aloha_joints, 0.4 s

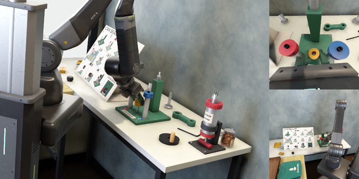R joints 71 45 120 133 32 16, 307 -328 73, 54 -40 -74, -60 -80 0, 35. Torso joints 494. Base. Camera -1194 -546 642, 93 15 -33, 21 -97 14
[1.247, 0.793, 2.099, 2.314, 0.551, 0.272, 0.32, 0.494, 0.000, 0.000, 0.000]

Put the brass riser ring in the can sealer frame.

[1.263, 0.904, 2.099, 2.412, 0.634, 0.135, 0.23, 0.494, 0.000, 0.000, 0.000]
